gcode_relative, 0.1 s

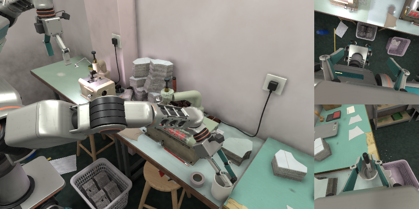R 608 -852 127, 0 -74 -67, -100 0 0, 34. L 411 -80 443, 0 0 -100, 0 -100 0, 144. Camera 65 -974 796, 61 55 -57, 67 -74 0

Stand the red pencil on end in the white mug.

T1 G91 G1 X1.1 Y12.6 Z3.8 A2.2 B-0.4 C0.0 S34.3
